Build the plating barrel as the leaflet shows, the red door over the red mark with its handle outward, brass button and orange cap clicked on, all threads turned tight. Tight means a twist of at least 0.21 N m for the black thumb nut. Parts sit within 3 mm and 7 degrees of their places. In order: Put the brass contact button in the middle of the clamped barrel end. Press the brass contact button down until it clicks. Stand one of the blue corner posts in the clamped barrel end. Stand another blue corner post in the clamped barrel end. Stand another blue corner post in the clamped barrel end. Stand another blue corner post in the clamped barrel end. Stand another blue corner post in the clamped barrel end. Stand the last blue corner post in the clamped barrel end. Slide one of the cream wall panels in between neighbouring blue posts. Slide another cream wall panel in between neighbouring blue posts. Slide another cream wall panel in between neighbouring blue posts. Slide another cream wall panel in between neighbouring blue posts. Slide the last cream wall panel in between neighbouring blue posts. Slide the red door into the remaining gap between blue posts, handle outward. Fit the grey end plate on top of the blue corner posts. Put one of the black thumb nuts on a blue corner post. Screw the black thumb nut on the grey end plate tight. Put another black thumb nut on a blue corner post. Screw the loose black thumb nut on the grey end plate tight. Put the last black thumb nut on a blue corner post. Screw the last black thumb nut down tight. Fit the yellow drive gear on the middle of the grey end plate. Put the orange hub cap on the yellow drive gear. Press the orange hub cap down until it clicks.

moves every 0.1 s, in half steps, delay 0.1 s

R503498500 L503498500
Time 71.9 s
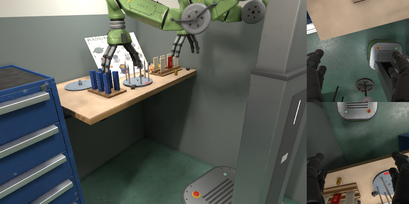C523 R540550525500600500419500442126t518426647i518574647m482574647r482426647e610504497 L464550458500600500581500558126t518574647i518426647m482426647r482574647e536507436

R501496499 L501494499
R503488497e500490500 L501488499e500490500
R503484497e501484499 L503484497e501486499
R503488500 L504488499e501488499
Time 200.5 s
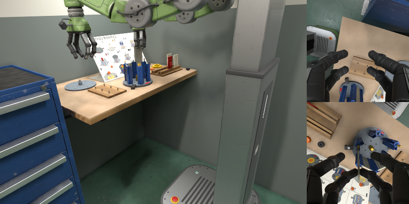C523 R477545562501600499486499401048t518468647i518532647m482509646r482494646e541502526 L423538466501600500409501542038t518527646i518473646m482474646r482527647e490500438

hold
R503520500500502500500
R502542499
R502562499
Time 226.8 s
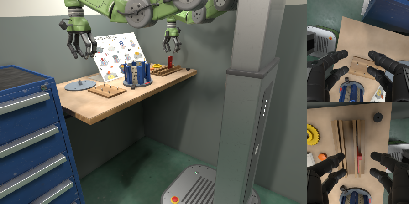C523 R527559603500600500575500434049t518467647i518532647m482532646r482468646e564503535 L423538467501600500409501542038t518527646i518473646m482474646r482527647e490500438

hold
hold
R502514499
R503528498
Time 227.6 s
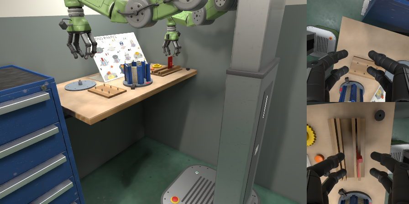C523 R527566603500600500575500434049t518467647i518532647m482532646r482468646e564505535 L424538466501600500409501542038t518527646i518473646m482474646r482527647e490500438

R503516498
R502504499
hold
hold
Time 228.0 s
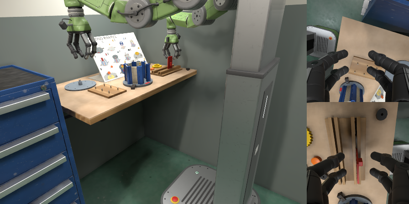C523 R527570603500600500575500434049t518467647i518532647m482532646r482468646e564505535 L423538466501600500409501542038t518527646i518473646m482474646r482527647e490500438

Rm500495502r500505502
Rm500494501r500506501
Rm500493501r500507501
Rm500491500r500509500
Rm500491500r500509500
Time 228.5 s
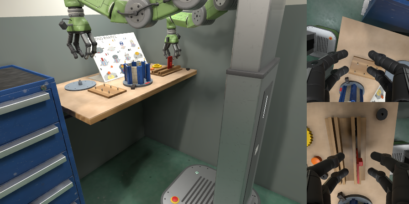C523 R527570603500600500575500434049t518467647i518532647m482527648r482473647e564505535 L423538466501600500409501542038t518527646i518473646m482474646r482527647e490500438

Rm500491499r500509499
Rm500491499r500509499
Rm500491498r500509498
Rm500491498r500509498
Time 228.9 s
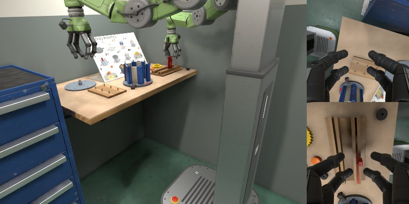C523 R527570603500600500575500434049t518467647i518532647m482517647r482483647e564505535 L423538466501600500409501542038t518527646i518473646m482474646r482527647e490500438

Rm500491498r500509498
Rm500492498r500508498
hold
Rm500491497r500509497
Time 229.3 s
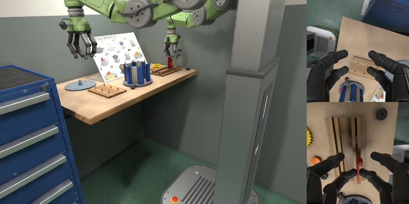C523 R527570603500600500575500434049t518467647i518532647m482509645r482492645e564505535 L423538466501600500409501542038t518527646i518473646m482474646r482527647e490500438

R502492499m500491497r500509497
R502484499m500490497r500510496
R502466499m500489496r500511495
R499450496m500488494r500512494
R494428487
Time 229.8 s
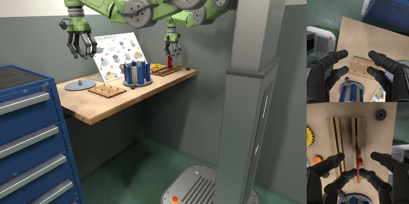C523 R527566603500600500575500434049t518468647i518532647m482508646r482492646e564504535 L423538467501600500409501542038t518527646i518473646m482474646r482527647e490500438

R484410474
R469402451
R454404429497498500500
R443418412
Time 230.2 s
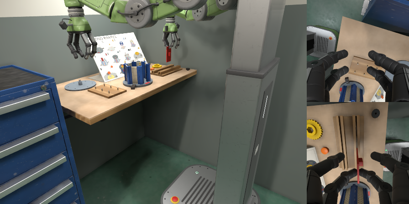C523 R524549598500600501575501434049t518468647i518532647m482508646r482492646e564499532 L424538467501600500409501542038t518527646i518473646m482474646r482527647e490500438

R436434403497498500500
R432460398499498498500
R432482398499498498500
R432496398498496501500
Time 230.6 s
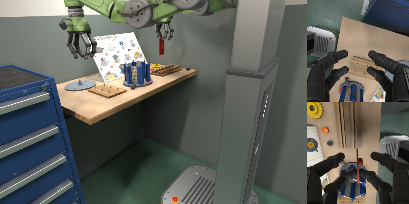C523 R511536579500600501576501435049t518468647i518532647m482508646r482492645e562493524 L423538466501600500409501542038t518527646i518473646m482474646r482527647e490500438

R435500399
R435500399
R437500402497498500500
R443498412
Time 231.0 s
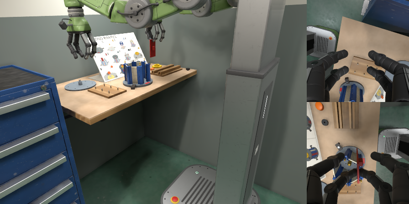C523 R497535558500600501577501436049t518468647i518532647m482508646r482492645e559495517 L423538466501600500409501542038t518527646i518473646m482474646r482527647e490500438

R453498428498498501500
R467504449
R482508471
R494516487
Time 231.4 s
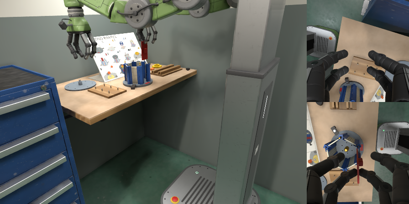C523 R486536543500600500578500437049t518468647i518532647m482508646r482492645e554496514 L423538466501600500409501542038t518527646i518473646m482474646r482527647e490500438

R500520497
R503516500
hold
hold
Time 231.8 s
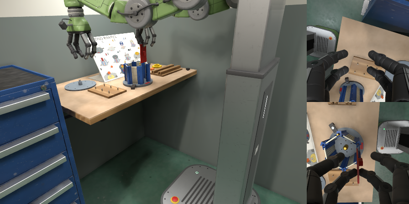C523 R485539542500600500578500437049t518468647i518532647m482508646r482492645e554498514 L423538466501600500409501542038t518527646i518473646m482474646r482527647e490500438

hold
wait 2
R504498502
hold
hold
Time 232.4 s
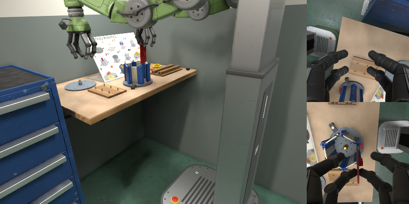C523 R485539542500600500578500437049t518468647i518532647m482508646r482492645e554498514 L423538466501600500409501542038t518527646i518473646m482474646r482527647e490500438

hold
R503504498500496497500
R502512496498494494500
R500516497498494494500
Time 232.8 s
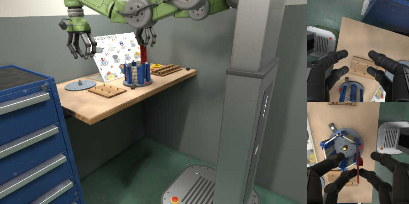C523 R485540542501600500579499438049t518468647i518532647m482508646r482492645e554498514 L423538466501600500409501542038t518527646i518473646m482474646r482527647e490500438

R502516499
R502518499500498500500
R503516500
R503510500
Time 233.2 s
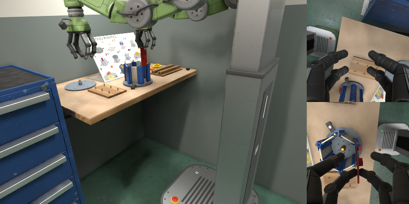C523 R485544541503600499580497440049t518468647i518532647m482508646r482492645e553499514 L423538466501600500409501542038t518527646i518473646m482474646r482527647e490500438

hold
hold
hold
R503520500500504500500
R503542500500508500500
